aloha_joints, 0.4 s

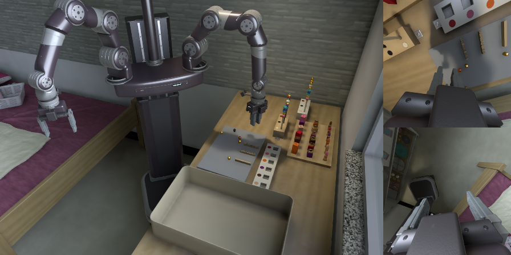R joints 46 5 46 90 0 39 -46, 309 -446 301, 0 0 -100, 0 -100 0, 94. L joints 50 36 43 94 0 7 -34, 268 437 118, 0 0 -100, 27 -96 0, 23. Torso joints 818. Base. Camera 1321 -139 951, -79 18 -59, 26 97 -4
[0.875, 0.624, 0.753, 1.642, -0.008, 0.120, -0.597, 0.24, 0.804, 0.090, 0.800, 1.566, -0.001, 0.685, -0.803, 1.00, 0.818, 0.000, 0.000, 0.000]

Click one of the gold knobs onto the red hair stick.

[0.715, 0.684, 0.891, 1.608, 0.075, -0.042, -0.689, 0.24, 0.804, 0.108, 0.760, 1.594, 0.000, 0.681, -0.803, 1.00, 0.816, 0.000, 0.000, 0.000]
